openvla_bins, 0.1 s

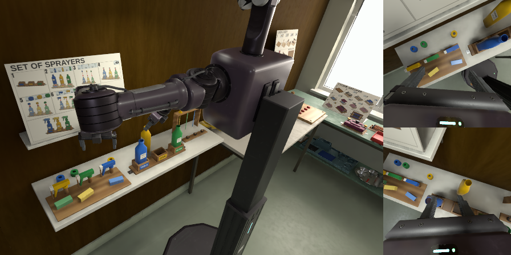R -217 -9 1184, -58 57 58, 36 -46 81, 51. L -391 80 980, -19 66 72, 96 -3 28, 110. Base. Camera 1691, 13 -84 -53

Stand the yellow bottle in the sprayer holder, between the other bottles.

127 125 139 127 146 143 126 128 128 128 128 128 128 255 128 128 128
